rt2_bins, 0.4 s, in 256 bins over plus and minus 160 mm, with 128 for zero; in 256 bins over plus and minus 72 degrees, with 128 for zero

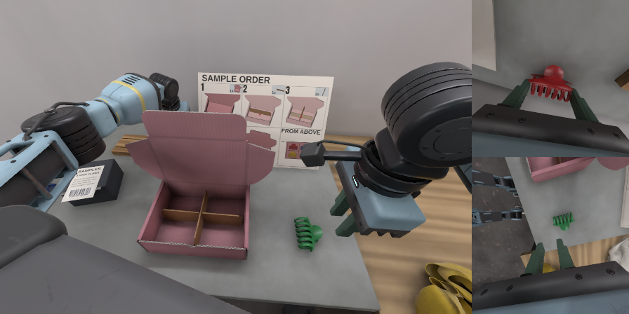R 373 -94 1037, 1 0 -100, 97 24 1, 25. L 703 449 867, 27 12 -96, -40 92 0, 76. Base. Head 19 46. Camera 178 26 1340, 66 22 -72, 32 -95 0

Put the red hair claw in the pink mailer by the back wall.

0 128 128 128 128 128 128 196 128 128 151 128 128 128 87 128 128 128 128 128
